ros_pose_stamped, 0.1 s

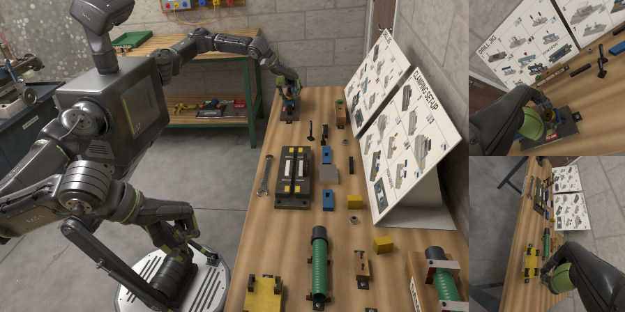R 452 -449 202, 35 -20 -91, 40 91 -4, 0, tips 14 37 123, 18 48 125, 6 44 68, -10 41 60, -22 40 55. L 442 463 98, -1 -1 -100, -96 -30 1, 25, tips 17 -28 124, 25 -67 125, 6 -69 125, -10 -40 60, -22 -40 54. Base. Camera 748 -837 703, -34 77 -54, 94 33 -12
right_pose: {position: {x: 0.4523, y: -0.4494, z: 0.2015}, orientation: {x: 0.198, y: 0.958, z: -0.062, w: 0.198}}
right_gripper: {position: 0.0000}
right_thumb: {thumb_x: 0.0138, thumb_y: 0.0374, thumb_z: 0.1228}
right_index: {index_x: 0.0185, index_y: 0.0482, index_z: 0.1247}
right_middle: {middle_x: 0.0061, middle_y: 0.0438, middle_z: 0.0681}
right_ring: {ring_x: -0.0098, ring_y: 0.0414, ring_z: 0.0603}
right_little: {little_x: -0.0218, little_y: 0.0396, little_z: 0.0548}
left_pose: {position: {x: 0.4415, y: 0.4629, z: 0.0977}, orientation: {x: 0.805, y: -0.594, z: -0.001, w: 0.005}}
left_gripper: {position: 0.0249}
left_thumb: {thumb_x: 0.0169, thumb_y: -0.0279, thumb_z: 0.1240}
left_index: {index_x: 0.0246, index_y: -0.0670, index_z: 0.1249}
left_middle: {middle_x: 0.0058, middle_y: -0.0686, middle_z: 0.1249}
left_ring: {ring_x: -0.0098, ring_y: -0.0402, ring_z: 0.0600}
left_little: {little_x: -0.0216, little_y: -0.0402, little_z: 0.0541}
base: {forward: 0.0000, left: 0.0000, turn_left: 0.000}

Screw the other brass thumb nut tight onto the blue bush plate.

right_pose: {position: {x: 0.4521, y: -0.4492, z: 0.2017}, orientation: {x: 0.198, y: 0.958, z: -0.062, w: 0.197}}
right_thumb: {thumb_x: 0.0148, thumb_y: 0.0403, thumb_z: 0.1220}
right_index: {index_x: 0.0182, index_y: 0.0498, index_z: 0.1248}
right_middle: {middle_x: 0.0061, middle_y: 0.0438, middle_z: 0.0680}
right_ring: {ring_x: -0.0100, ring_y: 0.0416, ring_z: 0.0605}
right_little: {little_x: -0.0210, little_y: 0.0401, little_z: 0.0555}
left_pose: {position: {x: 0.4425, y: 0.4628, z: 0.0980}, orientation: {x: 0.913, y: -0.408, z: 0.001, w: 0.002}}
left_gripper: {position: 0.0098}
left_thumb: {thumb_x: 0.0160, thumb_y: -0.0339, thumb_z: 0.1230}
left_index: {index_x: 0.0231, index_y: -0.0650, index_z: 0.1244}
left_middle: {middle_x: 0.0058, middle_y: -0.0662, middle_z: 0.1243}
left_ring: {ring_x: -0.0098, ring_y: -0.0402, ring_z: 0.0650}
left_little: {little_x: -0.0206, little_y: -0.0392, little_z: 0.0586}
base: {forward: -0.0002, left: 0.0000, turn_left: 0.000}
